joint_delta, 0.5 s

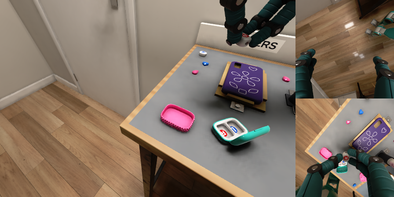R joints 80 65 -61 127 -92 91 -19, 368 -162 133, 9 3 -100, 15 -99 -2, 9, tips 0 -12 146, 12 14 146, -12 15 146. L joints 75 77 -43 95 -85 109 -118, 456 358 237, 0 0 -100, -90 -43 0, 126, tips 0 75 145, 12 -74 147, -12 -74 147. Torso joints 484. Base. Head -6 45. Camera 189 -8 193, 71 -7 -70, -10 -99 0

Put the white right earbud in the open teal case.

R499502500500500499498491t500508497i500495498m500492497 L502498499500499501501500 B476544508 E501500
